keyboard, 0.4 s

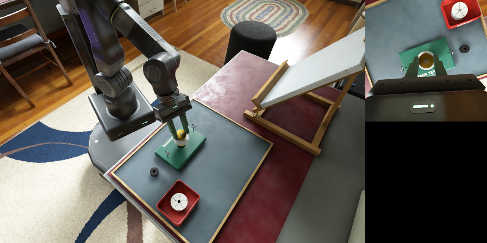R -1 566 392, 27 88 -38, -81 0 -59, 34. Camera 670, 1 79 61, 100 -1 0

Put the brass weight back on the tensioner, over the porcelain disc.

> d1 f6 w1 x7
